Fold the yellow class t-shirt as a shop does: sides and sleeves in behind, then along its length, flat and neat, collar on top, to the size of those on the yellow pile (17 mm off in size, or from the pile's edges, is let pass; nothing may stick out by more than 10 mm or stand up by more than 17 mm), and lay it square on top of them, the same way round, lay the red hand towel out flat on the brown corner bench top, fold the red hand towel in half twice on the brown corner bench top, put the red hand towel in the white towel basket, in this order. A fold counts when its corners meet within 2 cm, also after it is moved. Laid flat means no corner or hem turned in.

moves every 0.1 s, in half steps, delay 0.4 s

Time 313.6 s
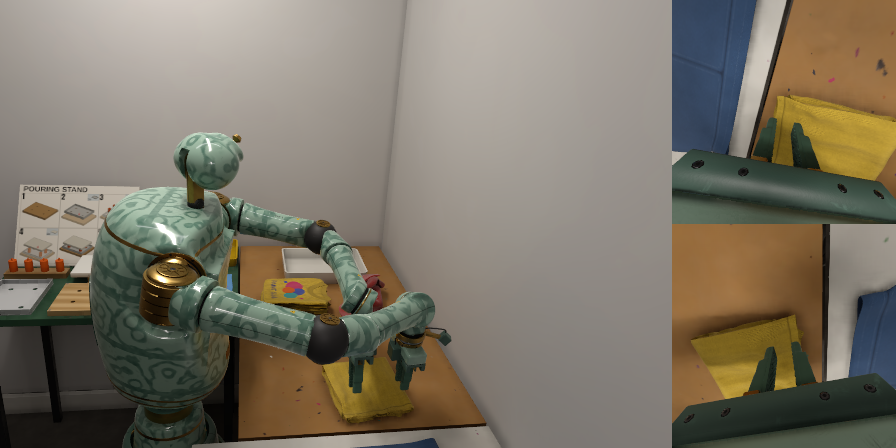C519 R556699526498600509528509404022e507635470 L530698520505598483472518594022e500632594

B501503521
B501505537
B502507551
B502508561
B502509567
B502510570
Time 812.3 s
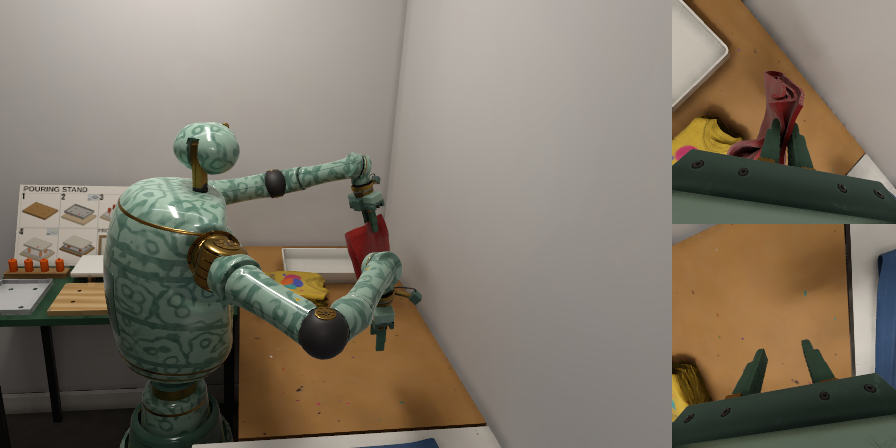C519 R540678539505598518519517403049e506628464 L540646656532595504570479431011e457619672

L487502563496474496500
L485502562495474497500
L485500562493474496500
L487500558494476495500
L488502556496478496500
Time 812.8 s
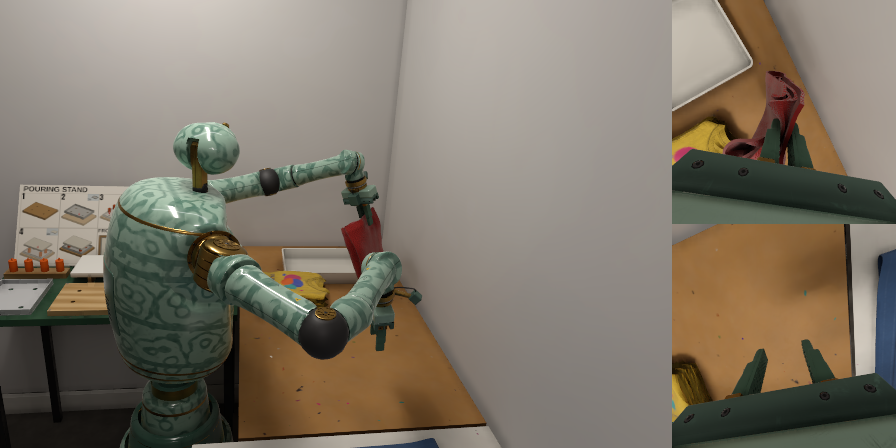C519 R540678539505598518519517403049e506628464 L536647674535593508584473452011e449620681

L487502554496480496500
L488502552496480496500
L488502547497482496500
L489500546497484496500
L489500546497484496500
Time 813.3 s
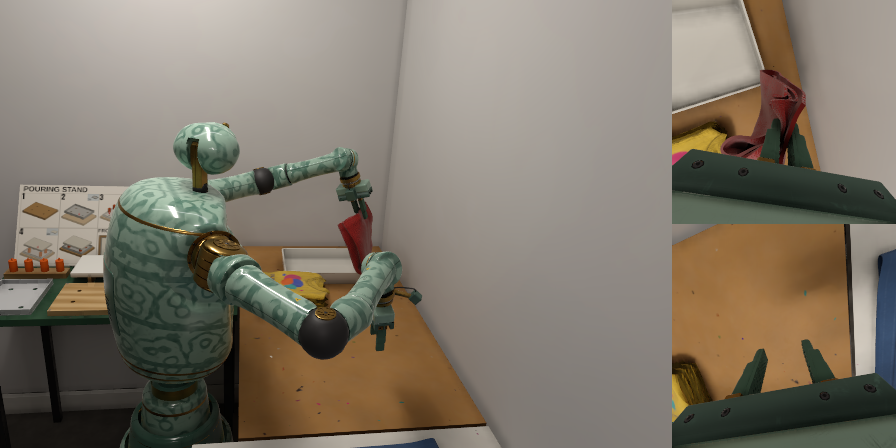C519 R540678539505598518519517403049e506628464 L532647689536593510590468471011e445621685

L489502546497484496500
L488504547497484496500
L488504547496486496500
L488504547496486496500
L486504547497486496500
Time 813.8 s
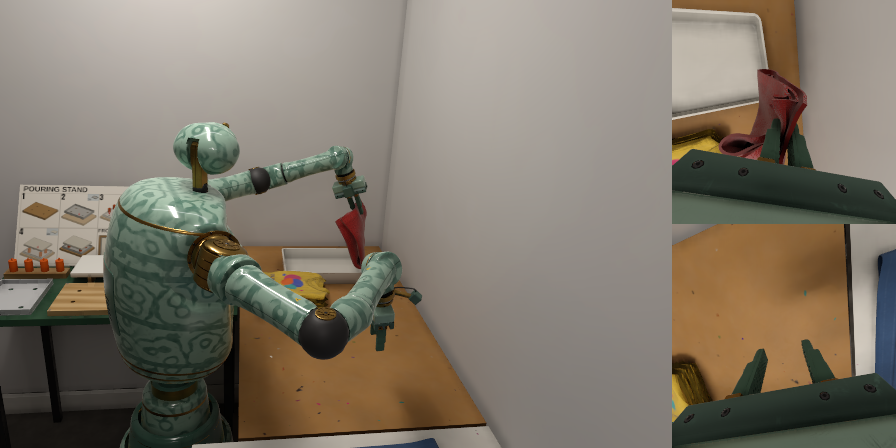C519 R540678539505598518519517403049e506628464 L529648702538592513592464486011e441622688

L487506545497486496500
L488506543497486496500
L489504541497486496500e488494505
L489502539497488496500
L489502535497490496500
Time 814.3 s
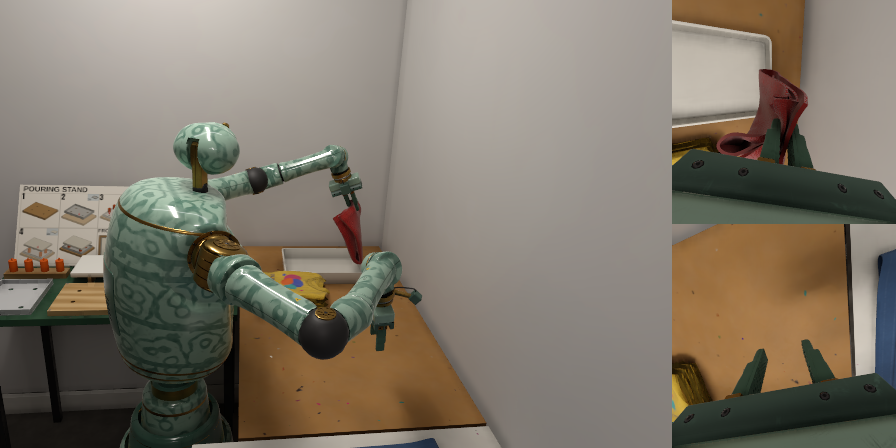C519 R540678539505598518519517403049e506628464 L526649715539591515592461498011e438623690

L489504530497490496500
L490504529497490496500
L493502523499492497500
L495502520499494497500
L496500513
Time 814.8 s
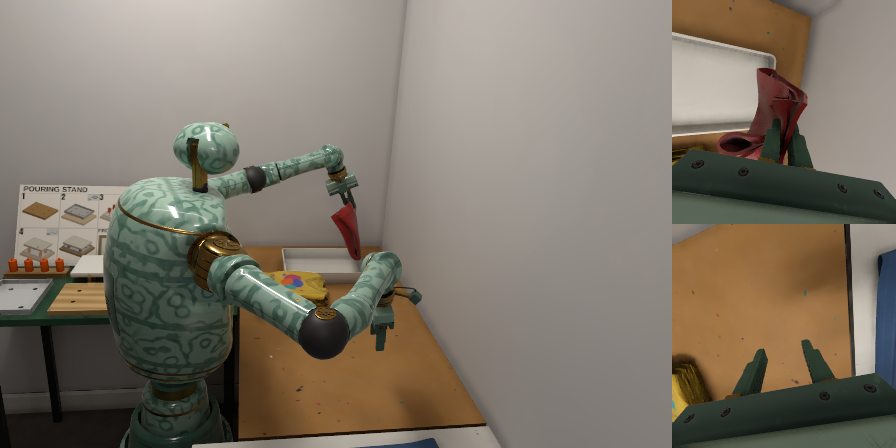C519 R540678539505598518519517403049e506628464 L523651726540590517590458509011e436622691

L496500507
L498498504500498500500
hold
hold
hold
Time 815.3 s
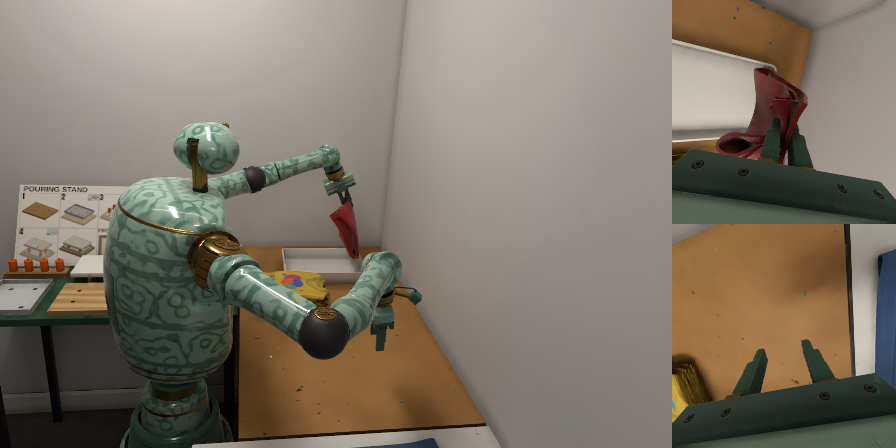C519 R540678539505598518519517403049e506628464 L521652732541589518589456514011e436622691

hold
hold
hold
L498498499498498499500
hold
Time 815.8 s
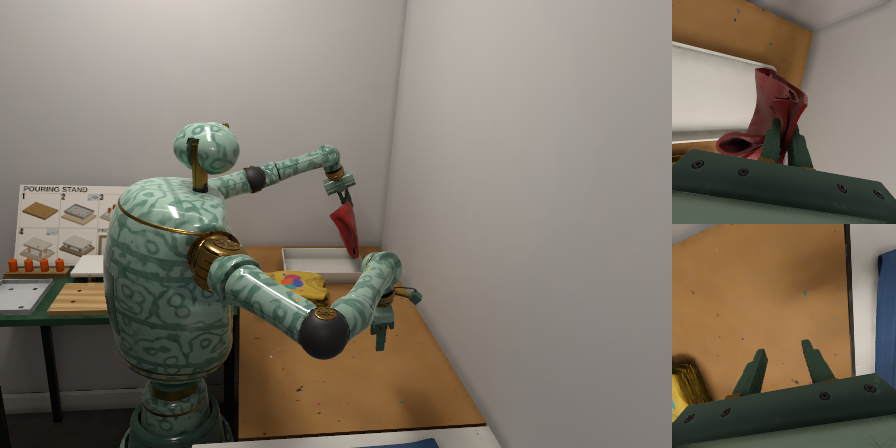C519 R540678539505598518519517403049e506628464 L521652733541589518589456514011e436622691

hold
hold
hold
hold
hold
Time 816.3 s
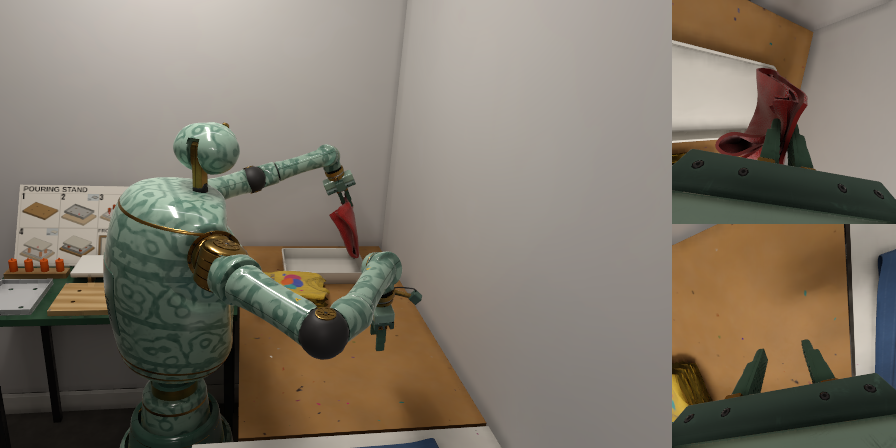C519 R540678539505598518519517403049e506628464 L521652733541589518589456514011e436622691

hold
hold
hold
hold
hold
hold
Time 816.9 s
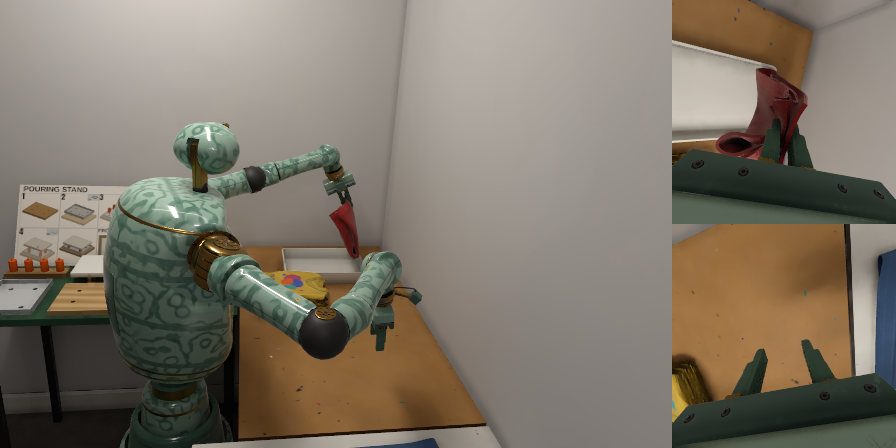C519 R540678539505598518519517403049e506628464 L521652733541589517589456514011e436622691

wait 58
L499500497
L499504497
L500508496
L499510493
L500512491
L500514491
L498518490498498499500
L498520490
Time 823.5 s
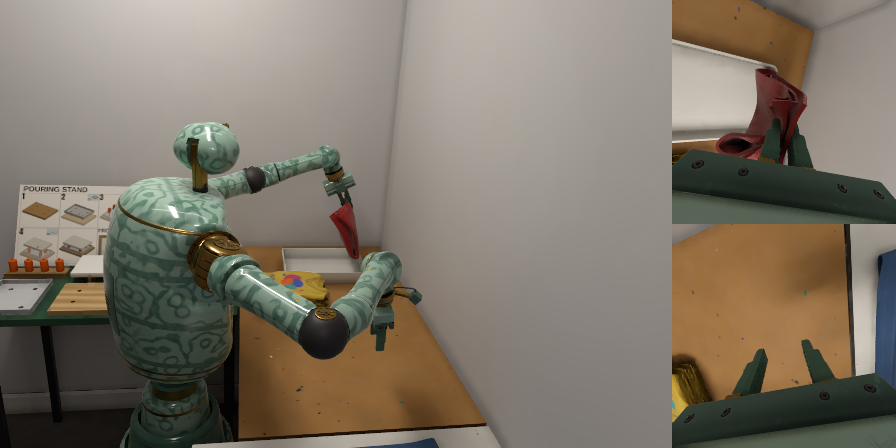C519 R540678539505598518519517403049e506628464 L521653732541589518589456514011e435623692

L498522490
L498522490
L497522492498500499500
L498522495
L498522495498498499500
